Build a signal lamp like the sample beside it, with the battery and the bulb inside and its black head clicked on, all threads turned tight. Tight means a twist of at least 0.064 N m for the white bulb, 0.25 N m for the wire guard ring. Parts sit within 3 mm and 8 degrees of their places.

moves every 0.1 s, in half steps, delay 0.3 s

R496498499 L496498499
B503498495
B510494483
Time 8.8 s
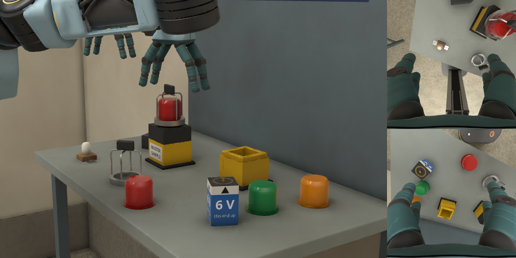C513 R492539541500600500418500557112t519434631i519566631m481566631r481434631e498497466 L445533637500600500582500443112t519566631i519434631m481434631r481566631e371489618

R500500500 B519489467
B528484452
B535479440
B540475431
B541473428
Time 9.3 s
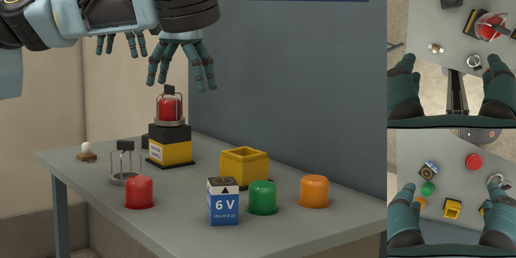C513 R495539537500600500421500561112t519434631i519566631m481566631r481434631e500497462 L454533635500600500579499439112t519566631i519434631m481434631r481566631e381489620

B540474429
B537477435
B532481445
B524486459
B514491475
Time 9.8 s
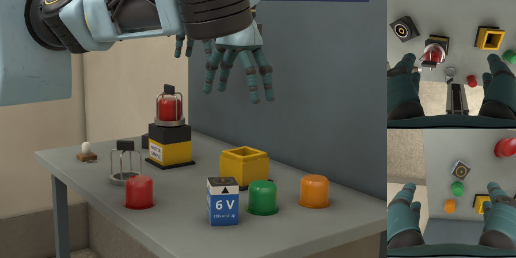C513 R523540516499600500438500578112t519434631i519566631m481566631r481434631e506497442 L505534621499600500563500422112t519566631i519434631m481434631r481566631e429489624

hold
hold
hold
hold
L504504499
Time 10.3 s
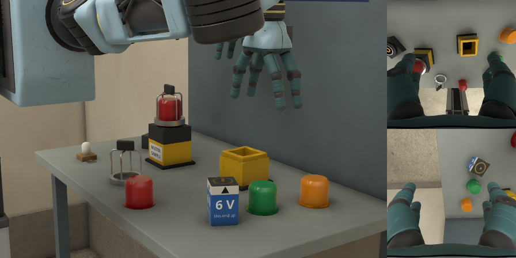C513 R533540501499600500448500586112t519434631i519566631m481566631r481434631e508497430 L531534608499600500552500414112t519566631i519434631m481434631r481566631e454489622

hold
hold
hold
hold
hold
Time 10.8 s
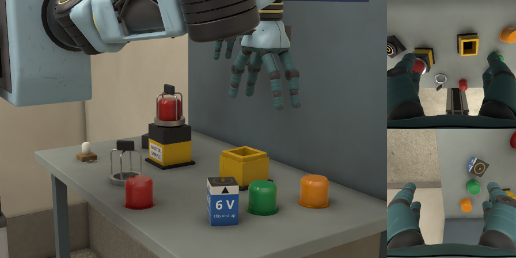C513 R533540502499600500448500586112t519434631i519566631m481566631r481434631e508497431 L530534608499600500552500415112t519566631i519434631m481434631r481566631e454489621

hold
hold
R486506515500486500500t500508500i500492500m500492500r500508500 L484498515500496500500t500495500i500505500m500505500r500495500
R473514531500468500500t500512500i500488500m500488500r500512500 L469496532500492500500
R457532553500448500500t500511500i500489500m500489500r500511500 L447506557500488500500t500495500i500505500m500505500r500495500
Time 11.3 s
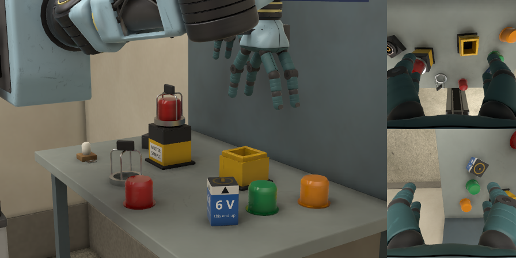C513 R533539502500600500448500586112t519434631i519566631m481566631r481434631e508497431 L529533608500600500552500415112t519566631i519434631m481434631r481566631e454489621

R447552567500434500500t500511499i500490499m500490499r500511499 L433522578500484500500t500496500i500505500m500505500r500495500
R442578574500424500500t500511500i500489500m500489500r500511500 L419540592500482500500t500494501i500509502m500509502r500491502
R443596576502420500500t500511500i500489500m500489500r500511500 L413552600500480500500t500478502i500534502m500534502r500466502
R446612569502418500500t500505501e547492567 L409560602500480500500t500492501i500512502m500512502r500488502
R452620562502418500500t500521498i500468496m500468496r500532496e548500570 L407566603500480500500t500505499i500492498m500492498r500507498
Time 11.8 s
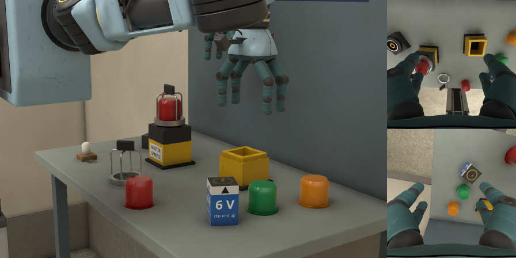C513 R527545509500600499427500569086t519450631i519552631m481552631r481449631e511494434 L522535616500600500557500418102t519559631i519441631m481441631r481559631e449490628

R460620548502418500500t500505500i500492500m500492500r500508500e543508567 L407570603500480500500t500512498
R470614534502420500500t500497500i500503500m500503500r500496500e536516561 L409574602500478500500i500487497m500487497
R479596520502428500500 L411578600500478502500
R486574511502438500500t500495500 L412582598500480502500r500503499
R492546503502458500500 L414586595500480502500
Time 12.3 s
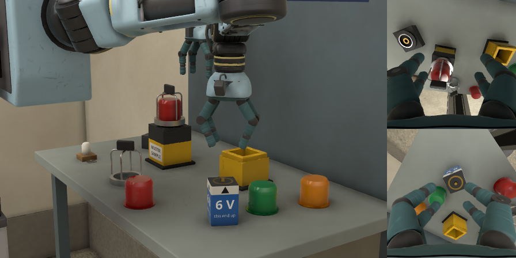C513 R518567522500600499402500521048t519466631i519530631m481530631r481470631e520493447 L505547636501600500568500427094t519556632i519446632m481446632r481554632e430496643

L418590593500480500500
L421596588500480500500
L426602583500480500500
L436604571500480500500
L447600557502480500500e478526502
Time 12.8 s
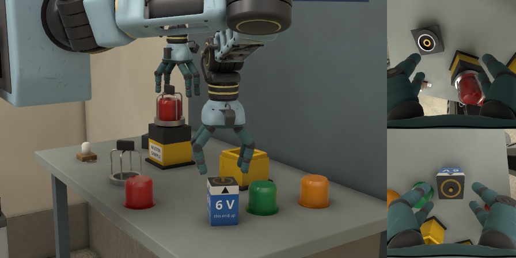C513 R516578524500600500401500488066t519459631i519541631m481541631r481459631e523496453 L489564655500600500577500437098t519557631i519443631m481443631r481558631e414502649

L462586538502482500500
R500500498 L476568523502484500500
L488544510
hold
hold
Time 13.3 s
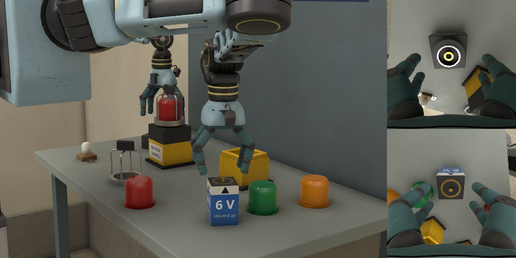C513 R516579524500600500401500488066t519459631i519541631m481541631r481458631e523496453 L479582667500600500584500446098t519557631i519443631m481443631r481558631e406508650

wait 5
R497498496 L497496496
hold
hold
hold
hold
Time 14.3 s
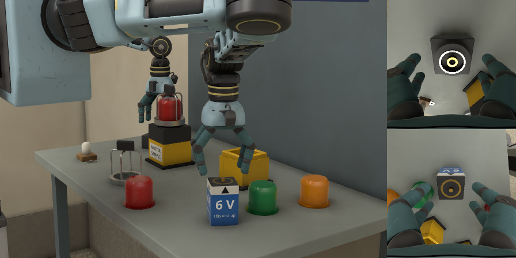C513 R516579524500600500401500488066t519459631i519541631m481541631r481458631e524496453 L478587669500600500587500450098t519557631i519443631m481443631r481558631e406510650

R500512498
R502526498
R502538498
R500540500
R500536498e505524507
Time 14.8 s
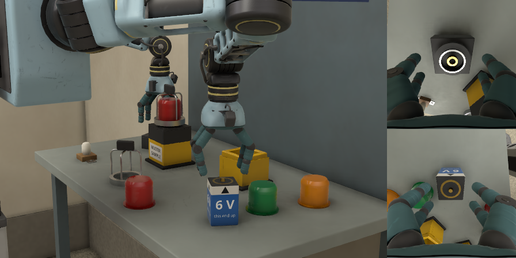C513 R516579524500600500401500488066t519459631i519541631m481541631r481458631e523496453 L477587669500600500587500450098t519557631i519443631m481443631r481558631e406510650

R500526498e503526504
R500516498
hold
hold
R498500498
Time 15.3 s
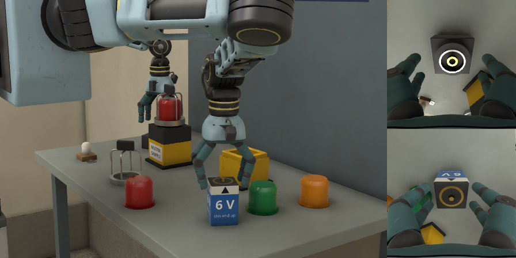C513 R517586524500600500401500488066t519459631i519541631m481541631r481458631e525500454 L478587669500600500587500450098t519557631i519443631m481443631r481558631e406510650

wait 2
Rt500511500i500489500m500489500r500511500
hold
Rt500511500i500489500m500489500r500511500
Rt500505499i500493499m500493499r500507499
Rt500516496i500475493m500475493r500524494
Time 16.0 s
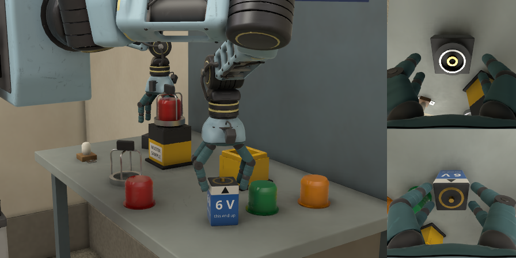C513 R517587524500600500401500488056t519464632i519536632m481536632r481463632e524501454 L478587669500600500587500450098t519557631i519443631m481443631r481558631e406510650

Rt500527491i500459484m500459484r500540485
Rt500529490i500456481m500457481r500543482
Ri500457481
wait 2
R498490500
R496480501
R485462509500496500500
R474448523500490500500
R467430553500484500500
R468422581500478500500
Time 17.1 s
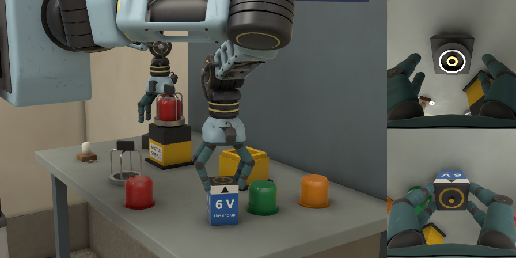C513 R517587524500600500401500488049t519468631i519533631m481533631r481467631e524501454 L478587669500600500587500450098t519557631i519443631m481443631r481558631e406510650

R478422610500476500500
R491430626500474500500e521464622
R505440637502474500500e512470632
R516446639502474500500e504478630
R526454642502474500500e497490625
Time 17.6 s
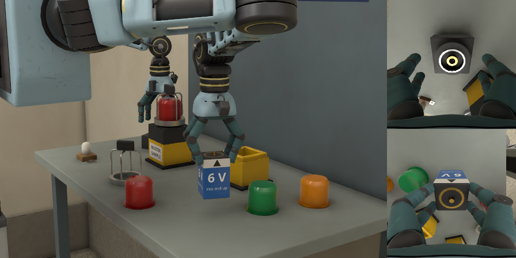C513 R512574534500600499403500478049t519468631i519533631m481533631r481467631e527496463 L478587668500600500587500450098t519557631i519443631m481443631r481558631e406510650

R536460640502474500500e488498624
R548468638502474500500e482506621
R557476634504474499500e475514619
R567488618504474499500e471518607
R573496596504474499500
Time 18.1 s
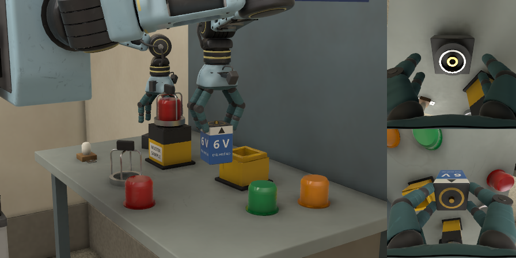C513 R515565562500600499408499461049t519468631i519533631m481533631r481467631e528492489 L478587669500600500587500450098t519557631i519443631m481443631r481558631e406510650

R571506562502478498500
R563510533504482497500
R543510510502488498500
hold
hold
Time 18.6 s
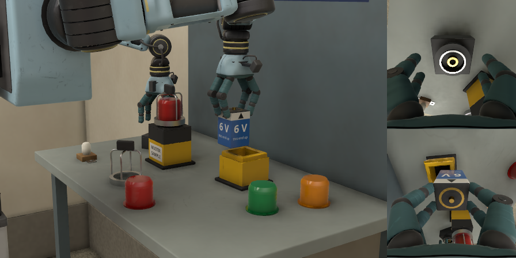C513 R527563584499600499416498446049t519468631i519533631m481533631r481467631e523495508 L478587669500600500587500450098t519557631i519443631m481443631r481558631e406510650

hold
hold
hold
hold
hold
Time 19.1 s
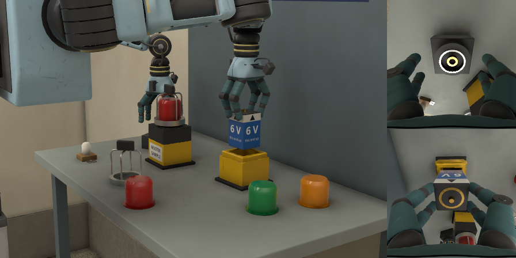C513 R533564586499600500419499441049t519468631i519533631m481533631r481467631e522497511 L478587669500600500587500450098t519557631i519443631m481443631r481558631e406510650

R501496494
hold
hold
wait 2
R497500496502498500500 L499520496
R495506497 L501540496
